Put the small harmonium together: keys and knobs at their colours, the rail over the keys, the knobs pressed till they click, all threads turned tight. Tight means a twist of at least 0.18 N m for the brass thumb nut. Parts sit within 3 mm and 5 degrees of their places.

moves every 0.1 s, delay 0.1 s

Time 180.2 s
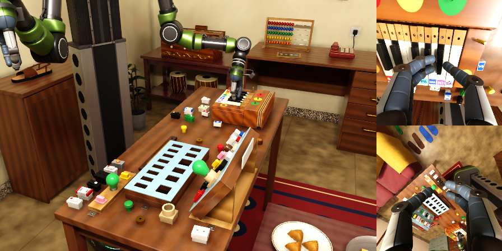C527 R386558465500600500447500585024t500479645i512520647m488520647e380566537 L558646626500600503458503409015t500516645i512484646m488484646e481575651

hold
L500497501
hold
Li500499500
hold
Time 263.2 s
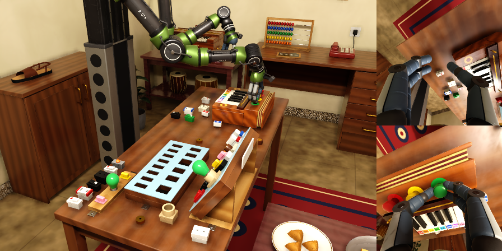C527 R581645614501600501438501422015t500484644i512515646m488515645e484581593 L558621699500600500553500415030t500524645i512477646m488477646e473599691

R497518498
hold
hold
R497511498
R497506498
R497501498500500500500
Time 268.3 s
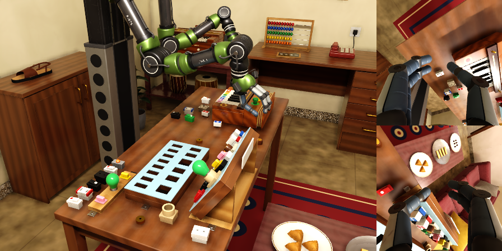C527 R563618518556577469558438448034t500474646i512525647m488525647e470587566 L559621699500600500553500415030t500524645i512477646m488477646e473599691

R460499450474466519500
R454500454478467523500
R459500464483474521500
R474500479490485514500
hold
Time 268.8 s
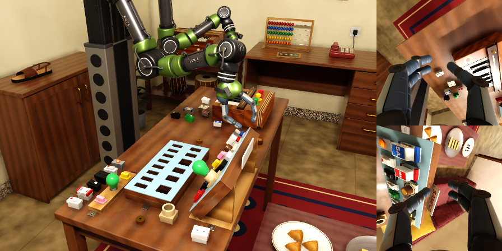C527 R546618498549582469586449502034t500474646i512525647m488525647e466588563 L559621699500600500553500415030t500524645i512477646m488477646e473599691

hold
R500499500
hold
hold
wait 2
R500499501
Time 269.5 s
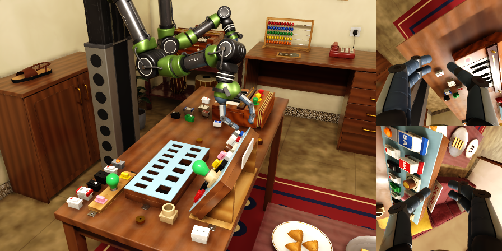C527 R545618497547582468588452506034t500474646i512525647m488525647e466588563 L559621699500600500553500415030t500524645i512477646m488477646e473599691

hold
hold
R499500501
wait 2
R481499487496490508500
R462498473492481517500
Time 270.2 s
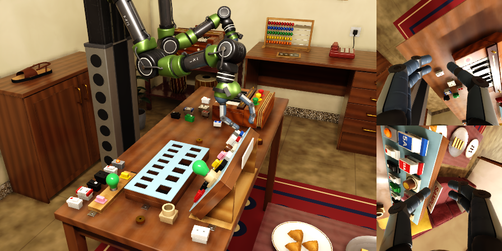C527 R545619497547582468588453506034t500474646i512525647m488525647e466588563 L559621699500600500553500415030t500524645i512477646m488477646e473599691

R448497464491476523500
R444496462492475525500
R443496462494475524500
R443496462495475523500
R443497462497476521500
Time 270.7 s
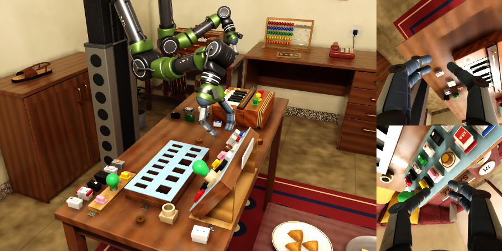C527 R523618481529592472589485542034t500474646i512525647m488525647e462589560 L559621699500600500553500415030t500524645i512477646m488477646e473599691

R444497462498476519500
R444497462500476517500
R444498462501476516500
R444499461502476514500
R444500461503475513500
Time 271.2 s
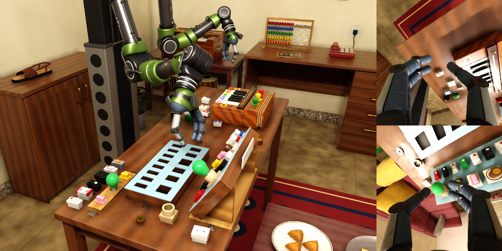C527 R499617465512597479569507572034t500474646i512525647m488525647e455589556 L559621699500600500553500415030t500524645i512477646m488477646e473599691

R444501460504474511500
R444504461506474510500
R446513463508474508500
R449523467509474507500
R458538474508478505500
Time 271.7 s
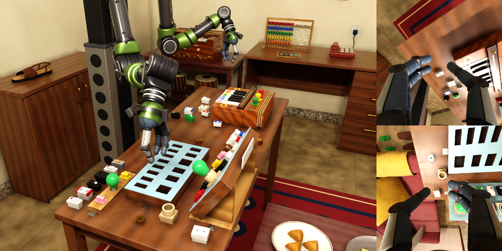C527 R475620448503600492535507594034t500474646i512525647m488525647e447588547 L559621699500600500553500415030t500524645i512477646m488477646e473599691

R469551483507483503500
R482560492504490502500
R491564497
R496564500500498500500
R499559501
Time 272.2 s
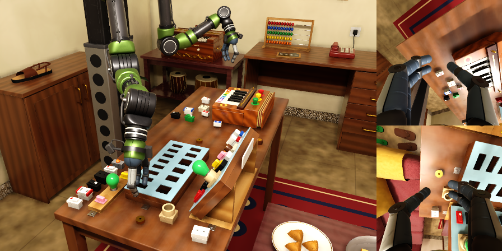C527 R464644442500600500516500599034t500474646i512525647m488525647e443586542 L559621699500600500553500415030t500524645i512477646m488477646e473599691

R500548502
R500535502
R500520502
R499510501
hold
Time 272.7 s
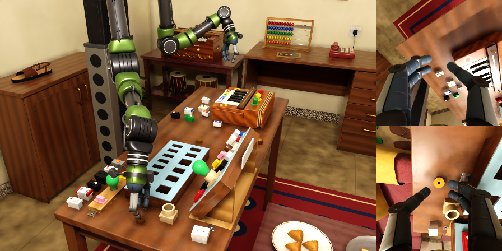C527 R464662442500600500515500599034t500474646i512525647m488525647e443584539 L559621699500600500553500415030t500524645i512477646m488477646e473599691

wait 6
R500498502
hold
hold
hold
R499506501
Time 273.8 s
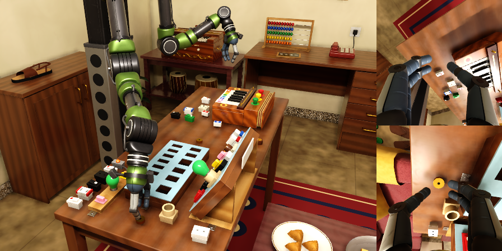C527 R464662442500600500515500599034t500474646i512525647m488525647e443584540 L559621699500600500553500415030t500524645i512477646m488477646e473599691

R499512500
R498517500
R499517499
R499515500
R499512501
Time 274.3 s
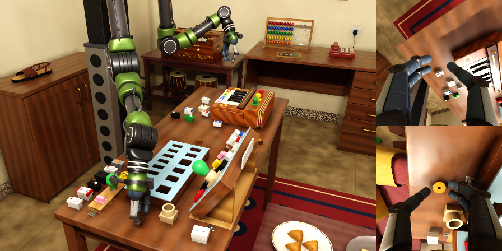C527 R464668441500600500515500599034t500474646i512525647m488525647e444583537 L559621699500600500553500415030t500524645i512477646m488477646e473599691

R499507501
hold
hold
hold
Rt500504500i500495500m500495500
Rt500505500m500494500
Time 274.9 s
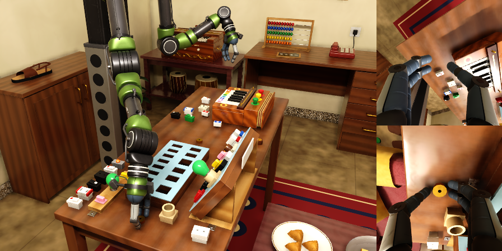C527 R464671441500600500515500599034t500474646i512525647m488525647e444581535 L559621699500600500553500415030t500524645i512477646m488477646e473599691

Rt500505500i500494500m500494500
Rt500505500i500494500m500494500
Rt500505500i500494500m500494500
Rt500503500i500494500m500494500
Rt500500499i500499500m500494500
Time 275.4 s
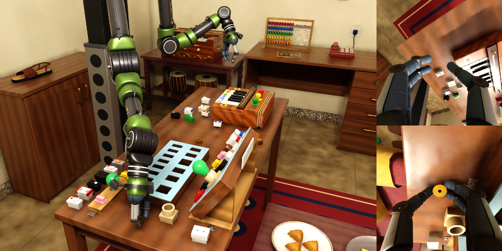C527 R464671441500600500515500599021t500480646i512518647m488517647e444581535 L559621699500600500553500415030t500524645i512477646m488477646e473599691

Rt500506498i500495498m500496498
Rt500512496i500492497m500493497
Rt500513496i500492497
hold
hold
